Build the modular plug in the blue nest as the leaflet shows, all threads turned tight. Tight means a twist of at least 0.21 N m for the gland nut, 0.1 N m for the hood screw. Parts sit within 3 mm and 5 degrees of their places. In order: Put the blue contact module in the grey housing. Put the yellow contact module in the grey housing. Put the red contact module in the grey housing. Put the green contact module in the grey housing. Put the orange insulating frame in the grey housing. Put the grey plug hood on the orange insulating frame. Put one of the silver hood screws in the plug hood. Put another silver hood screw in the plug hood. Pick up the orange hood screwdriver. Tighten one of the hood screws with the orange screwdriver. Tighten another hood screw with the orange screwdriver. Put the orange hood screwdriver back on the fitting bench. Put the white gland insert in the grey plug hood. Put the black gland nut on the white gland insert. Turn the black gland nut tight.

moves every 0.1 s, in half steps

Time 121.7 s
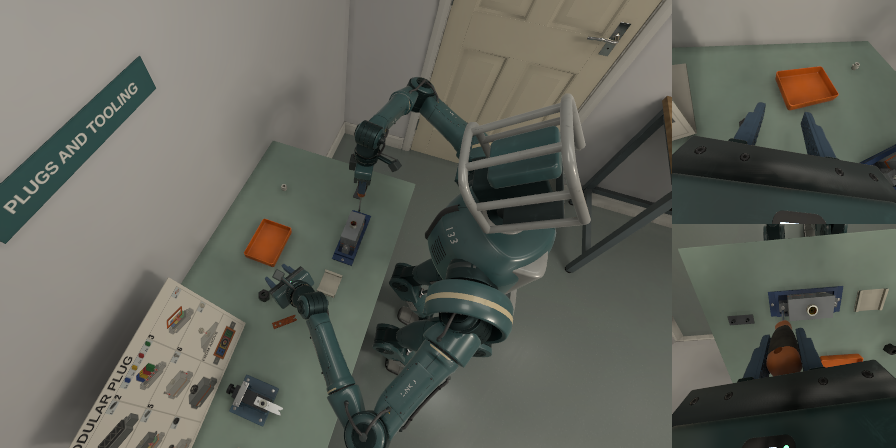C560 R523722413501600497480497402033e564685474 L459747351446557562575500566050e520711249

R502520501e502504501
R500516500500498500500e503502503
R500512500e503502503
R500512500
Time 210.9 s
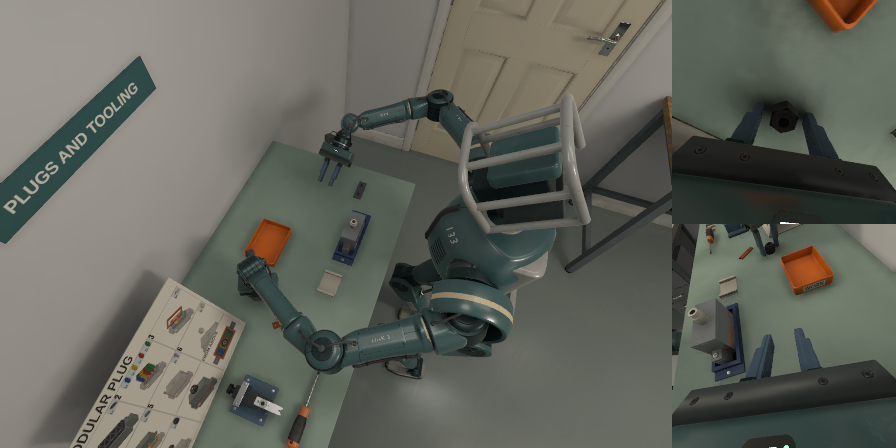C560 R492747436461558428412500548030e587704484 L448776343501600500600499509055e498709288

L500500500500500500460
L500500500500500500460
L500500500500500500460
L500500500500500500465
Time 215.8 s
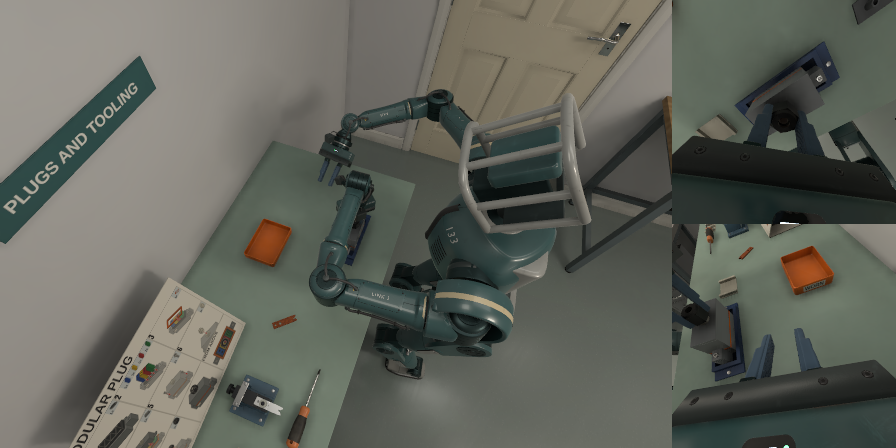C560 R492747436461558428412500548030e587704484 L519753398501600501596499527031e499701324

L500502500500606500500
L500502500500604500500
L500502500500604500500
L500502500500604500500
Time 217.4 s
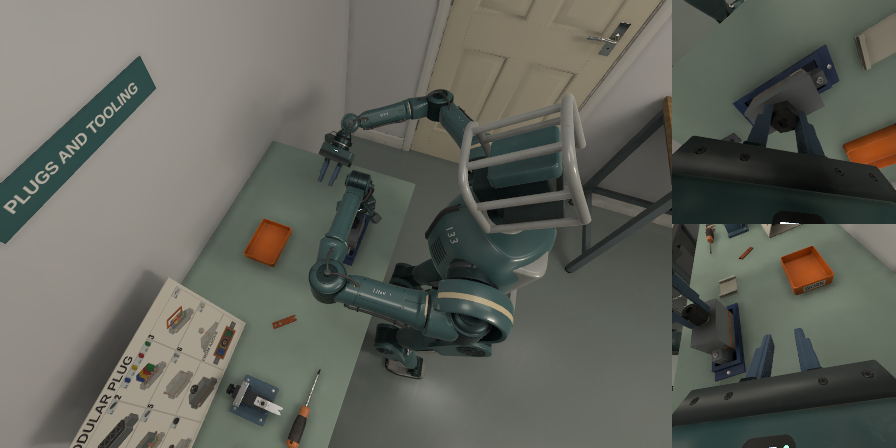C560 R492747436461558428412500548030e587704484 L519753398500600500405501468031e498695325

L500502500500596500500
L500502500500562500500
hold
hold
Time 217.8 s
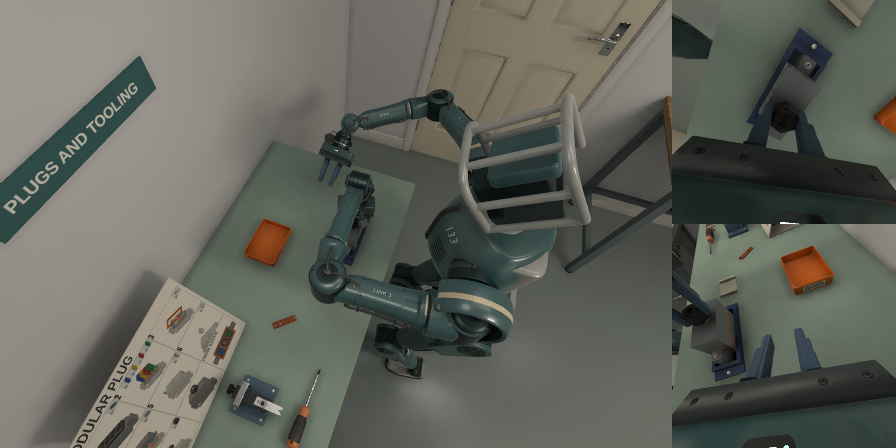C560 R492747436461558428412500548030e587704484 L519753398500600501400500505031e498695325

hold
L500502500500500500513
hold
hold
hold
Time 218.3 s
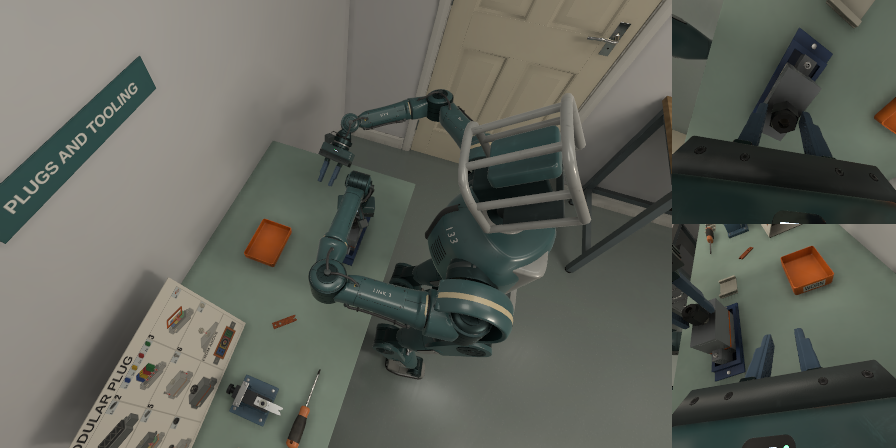C560 R492747436461558428412500548030e587704484 L519753398500600501400500505044e498695325

L502500501500476500500
L502500501500432500500
L499500502500402500500
L499500502500392500500
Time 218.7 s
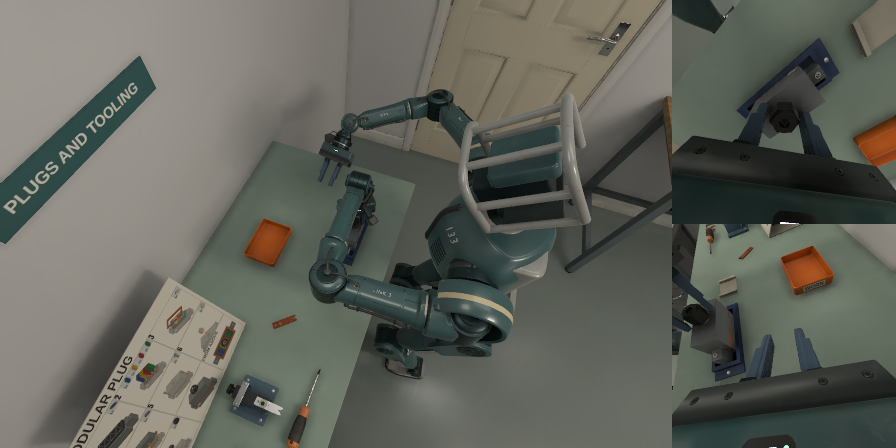C560 R492747436461558428412500548030e587704484 L519753398500600500407500464044e498695325

L500500500500392500500
L500500500500392500500
L500500500500392500500
L500498500500390500500
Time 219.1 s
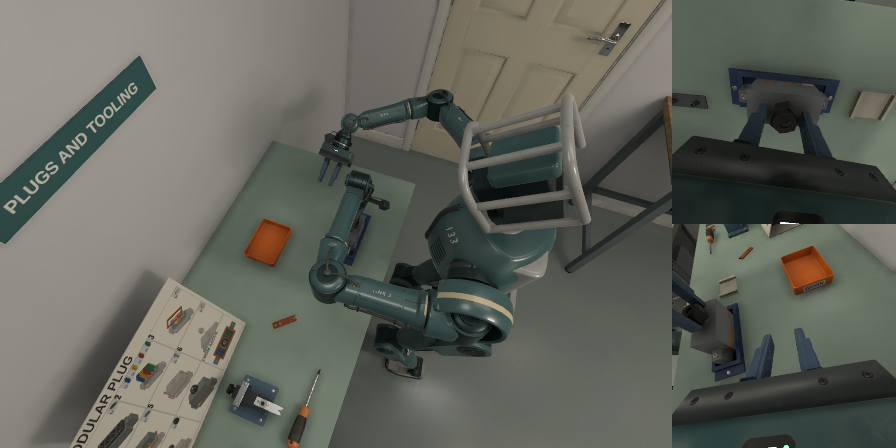C560 R492747436461558428412500548030e587704484 L519753398501600500461500408044e498696325

L500498500500390500500
L500500500500392500500
L498502499500392500500
L498500499500392500500
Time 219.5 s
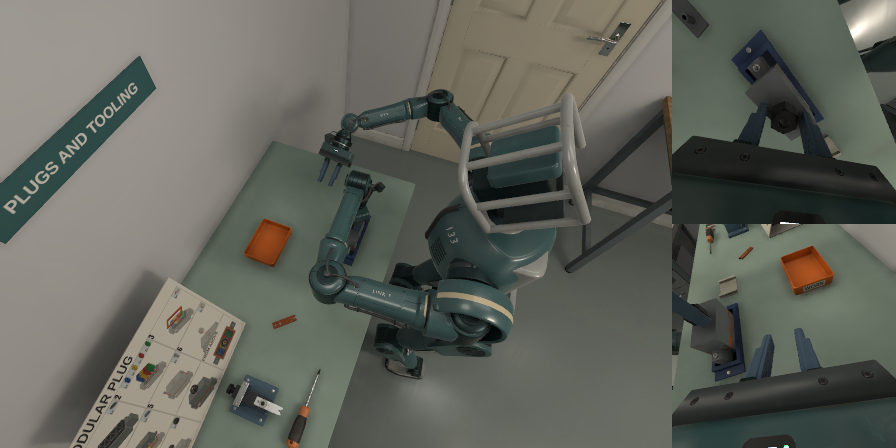C560 R492747436461558428412500548030e587704484 L519753398501600500540500408044e498697325

L500500500500392500500e501514498
L500500500499392502500
L500500500499390502500
L500500500500390500500
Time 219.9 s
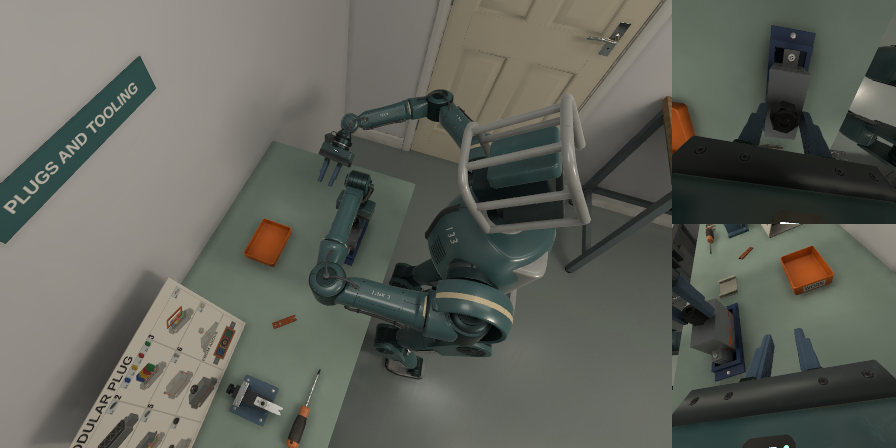C560 R492747436461558428412500548030e587704484 L519753398501600500594500465044e499699325

L500500500500392500500
L500500500500392500500
L500500500500392500500
L500500500500392500500
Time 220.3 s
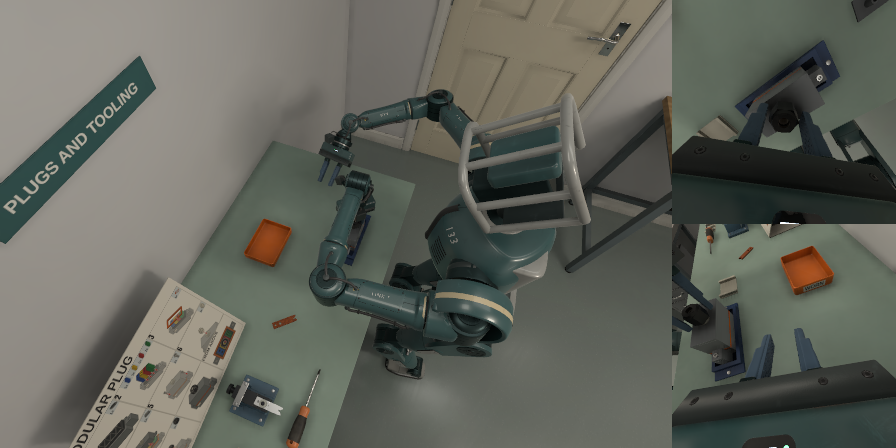C560 R492747436461558428412500548030e587704484 L519753398501600501590499543044e499701324

L500500500499392502500
L500500500499392502500
L500500500500392500500e503518499
L500500500500390500500
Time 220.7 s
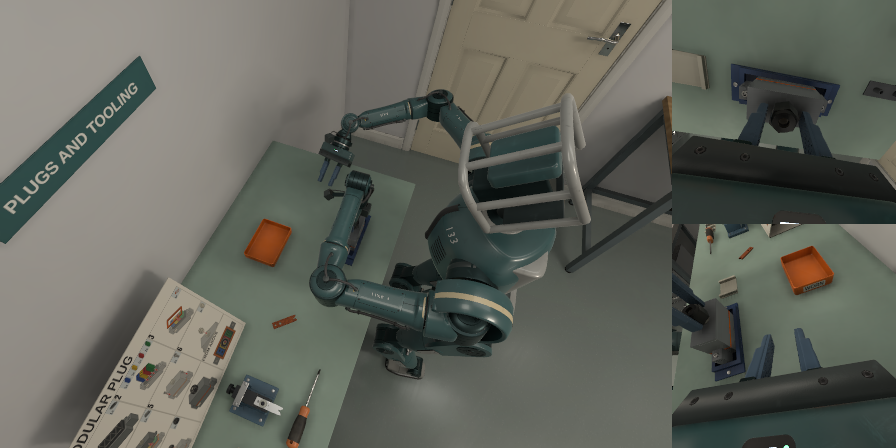C560 R492747436461558428412500548030e587704484 L518753398501600501531499595044e499703325

L500500500500390500500
L502500501500392500500
L502500501500416500500
L500500500499458502500
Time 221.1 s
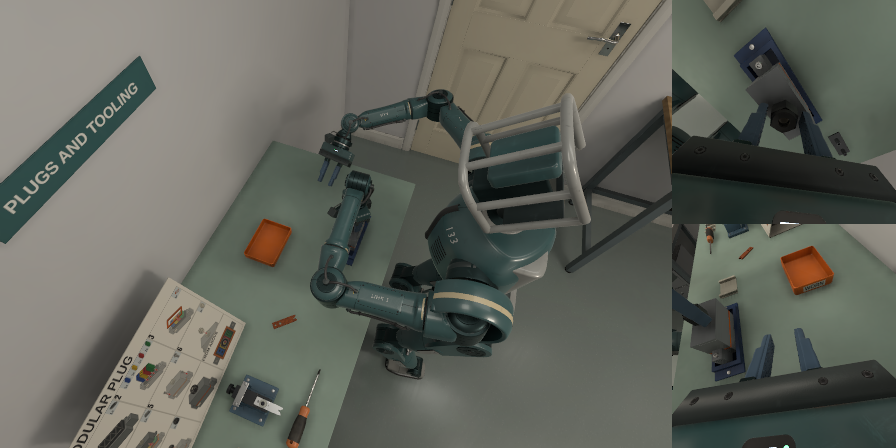C560 R492747436461558428412500548030e587704484 L519753398501600501459500591044e500706325

hold
L500500500500500500500
hold
L500500500500500500460
L500500500500500500460
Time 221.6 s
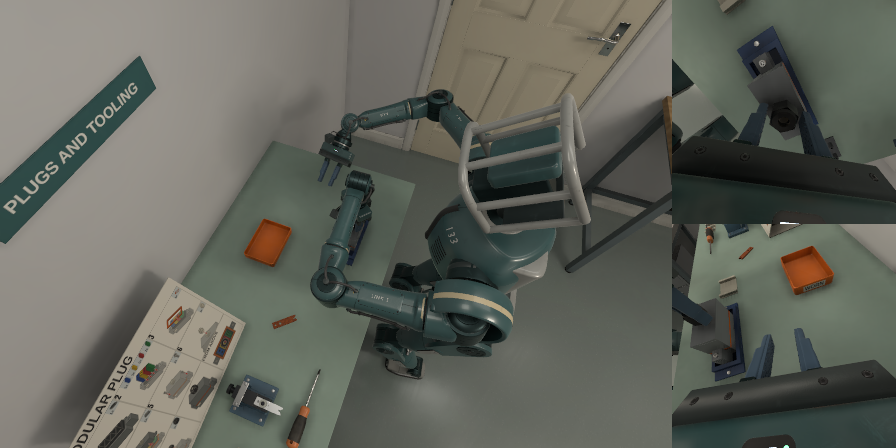C560 R492747436461558428412500548030e587704484 L519753398500600501454499589042e500706325

L500500500500500500460
L500500500500500500467
hold
hold
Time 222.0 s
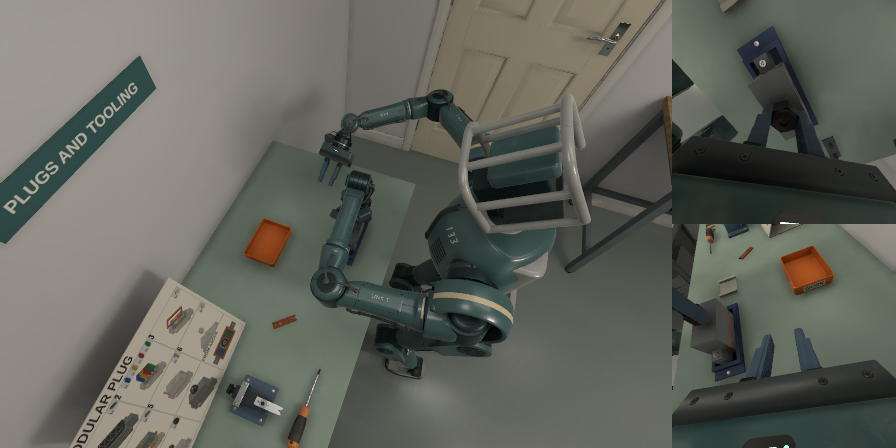C560 R492747436461558428412500548030e587704484 L519753398500600501454500589031e500706325

L500500500500524500500
L500500500500568500500
L498500499500598500500
L498502499500608500500
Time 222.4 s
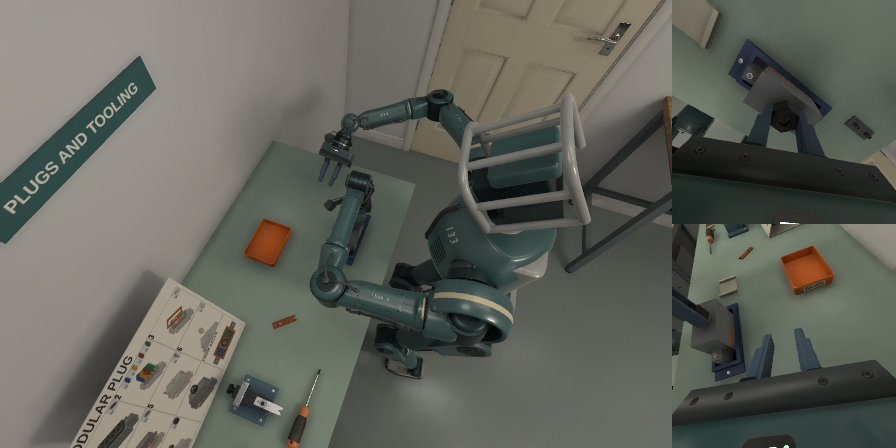C560 R492747436461558428412500548030e587704484 L519753398500600501505499600031e499704325

L498502499500608500500
L500502500500608500500
L500502500500608500500
L499500502500610500500
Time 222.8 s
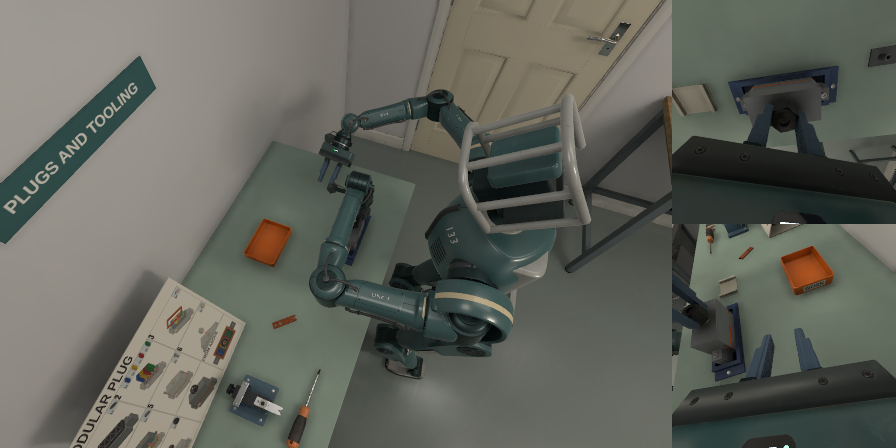C560 R492747436461558428412500548030e587704484 L519753398500600501575499566031e499702324

L499500502498610499500
L499502502500610500500
L500502500500610500500
L500502500500608500500
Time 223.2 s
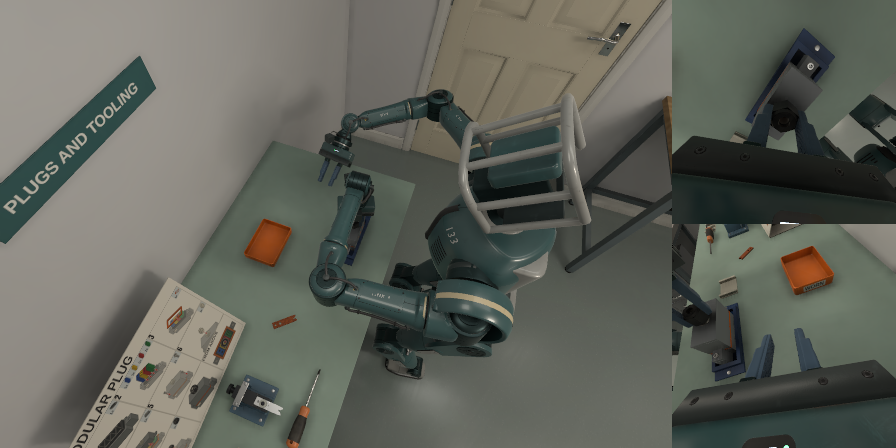C560 R492747436461558428412500548030e587704484 L519753398501600501600499491031e499700324

L500502500498608499500
L500502500498610499500
L502502501500610500500
L502502501500608500500
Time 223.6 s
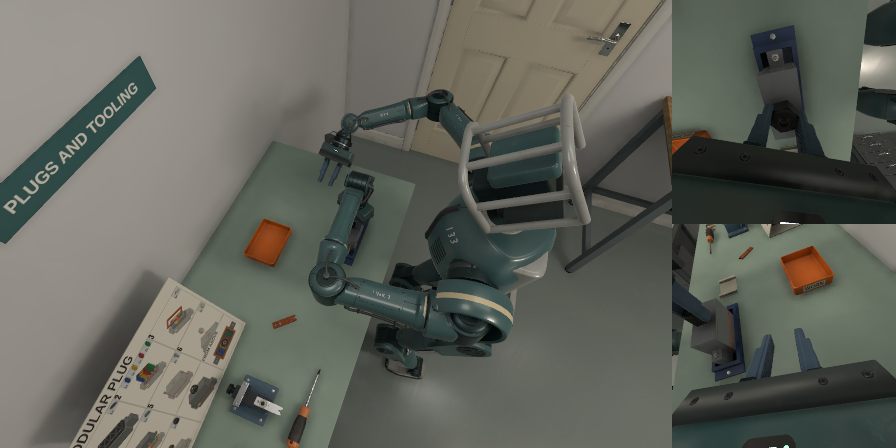C560 R492747436461558428412500548030e587704484 L518753398501600501562500422031e498698324

L502502501498608499500
L502502501498610499500
L502502501500610500500
L500502500500610500500
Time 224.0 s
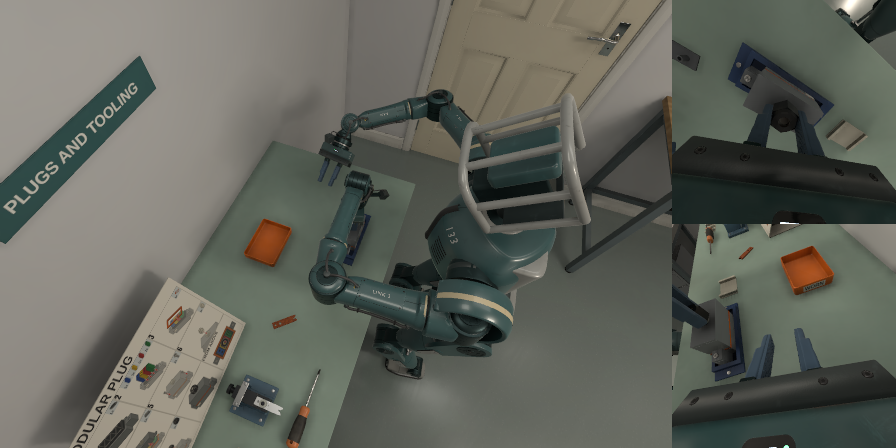C560 R492747436461558428412500548030e587704484 L519753398501600501487501401031e498697325

L500502500500610500500
L500502500500608500500
L501502498500608500500
L501502498500610500500
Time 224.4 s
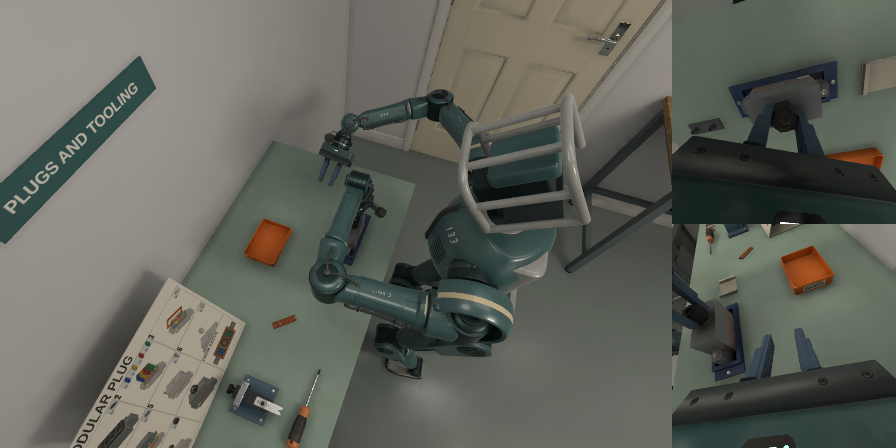C560 R492747436461558428412500548030e587704484 L519753398501600500419501441031e498696325

L501502498500610500500
L501502498500608500500
L501502498500584500500
L501502498500542500500
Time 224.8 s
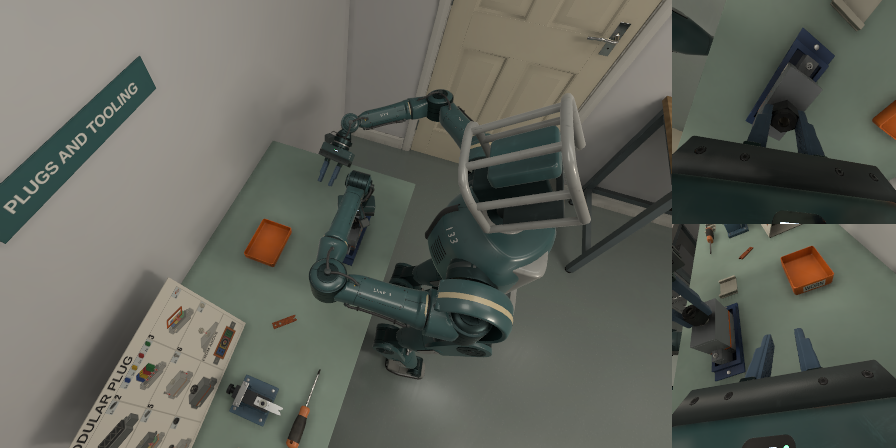C560 R492747436461558428412500548030e587704484 L519753398500600500400500504031e498695325

L499502497500512500500
hold
hold
L499502497500498500513
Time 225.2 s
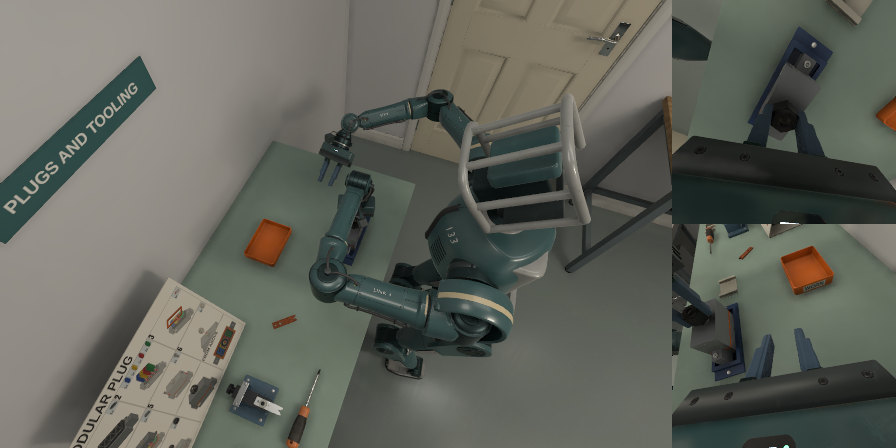C560 R492747436461558428412500548030e587704484 L519753398500600500400500507031e498695325

hold
hold
hold
L501498503500476500500
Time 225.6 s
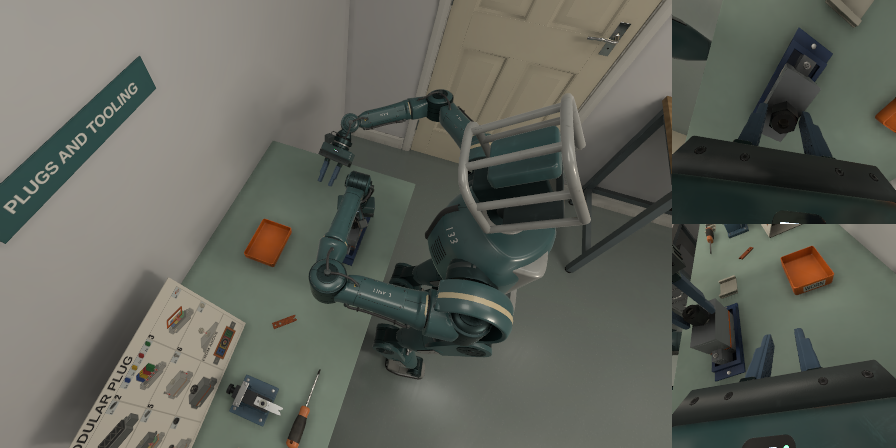C560 R492747436461558428412500548030e587704484 L519753398500600500400500504044e498695325

L502498501500434500500
L500500500500402500500
L498500499500392500500
L500500500500392500500
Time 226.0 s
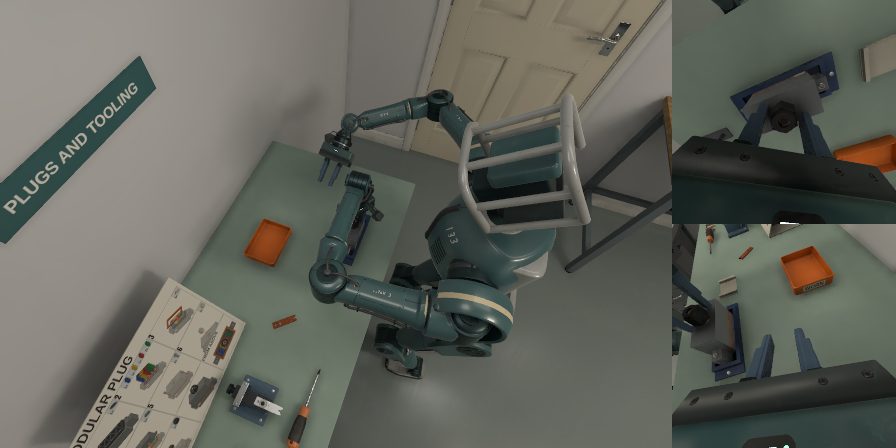C560 R492747436461558428412500548030e587704484 L519753398501600500421501439044e498695325

L500500500500392500500
L499500502500392500500
L499500502500390500500
L502500501500390500500
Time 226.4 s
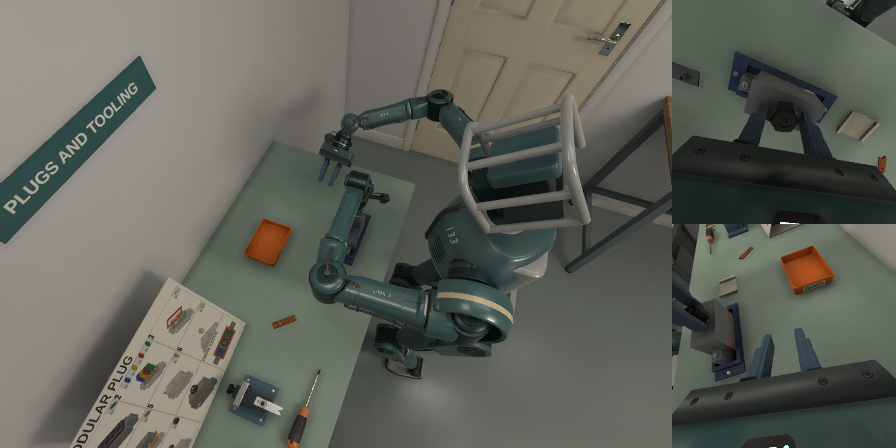C560 R492747436461558428412500548030e587704484 L519753398501600500490500401044e498696325

L500500500500392500500
L500500500499392502500
L498500499499392502500
L500500500500392500500e501514498
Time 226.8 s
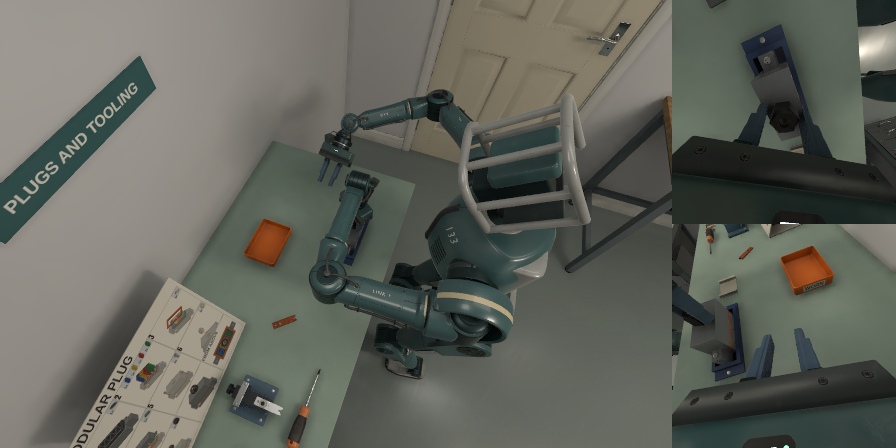C560 R492747436461558428412500548030e587704484 L519753398501600500564500423044e499697325

L500500500500390500500
L500500500500390500500
L500500500500392500500
L500500500500392500500
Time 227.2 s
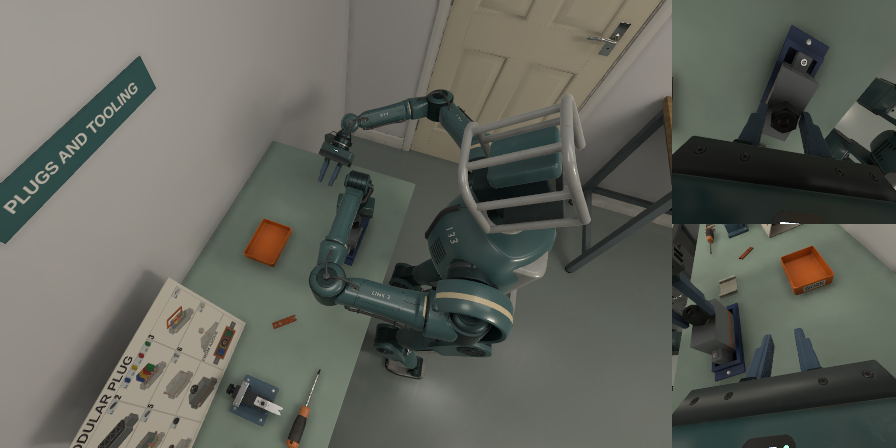C560 R492747436461558428412500548030e587704484 L519753398501600501600499493044e499699325

L500500500499392502500
L500500500499392502500
L500500500500392500500
L500500500500392500500
